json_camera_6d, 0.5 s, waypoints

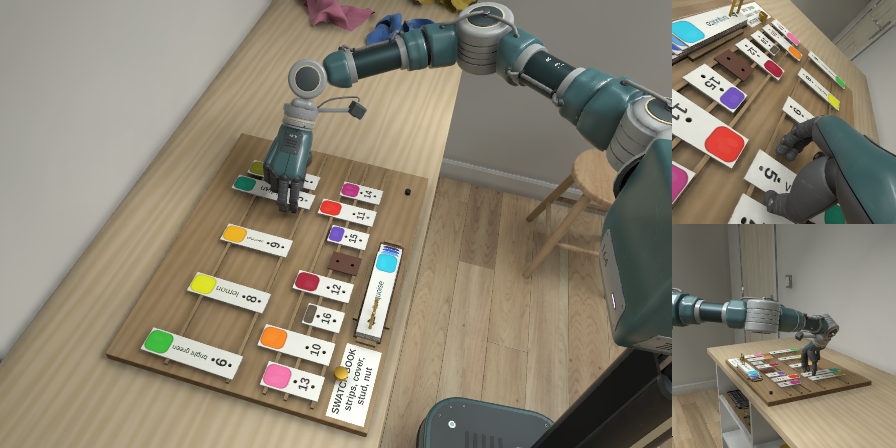R -80 -55 1068, -8 65 76, -27 72 -64, 43, tips 15 18 125, 24 75 126, 7 76 125, -10 41 66, -21 39 59. Base. Camera 815, 7 -65 -75
{"arm": {"position": [-0.080, -0.055, 1.068], "rotation": [0.960, 0.254, -0.120, -0.270, 0.716, -0.644], "gripper": 0.043, "thumb": [0.015, 0.018, 0.125], "index": [0.024, 0.075, 0.126], "middle": [0.007, 0.076, 0.125], "ring": [-0.010, 0.041, 0.066], "little": [-0.021, 0.039, 0.059]}, "base": [0.000, 0.000, 0.000]}

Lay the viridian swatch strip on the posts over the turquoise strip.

{"arm": {"position": [-0.083, -0.048, 1.062], "rotation": [0.960, 0.254, -0.120, -0.269, 0.716, -0.644], "gripper": 0.042, "thumb": [0.015, 0.019, 0.125], "index": [0.024, 0.075, 0.126], "middle": [0.006, 0.076, 0.125], "ring": [-0.010, 0.040, 0.065], "little": [-0.021, 0.039, 0.059]}, "base": [0.000, 0.000, 0.000]}
